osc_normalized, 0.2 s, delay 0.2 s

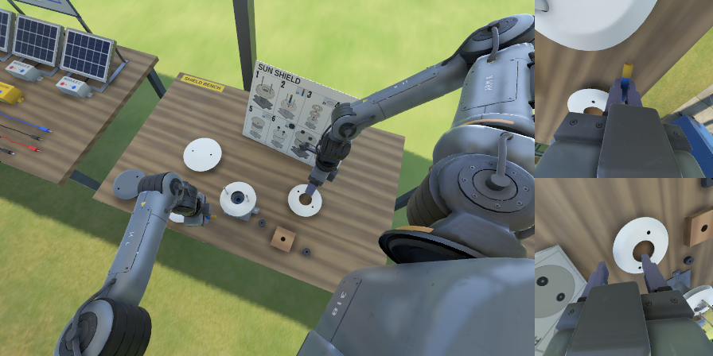R 225 -380 81, -1 21 -98, -3 98 21, 62. L 477 -66 55, 0 0 -100, -60 80 1, 13. Camera 193 -47 833, 22 -32 -92, -82 -58 0

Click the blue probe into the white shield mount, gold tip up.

[0.062, 0.010, 0.235, 0.213, -0.016, -0.149, -0.31, -0.072, -0.097, 0.260, -0.105, 0.118, 0.110, 1.00]
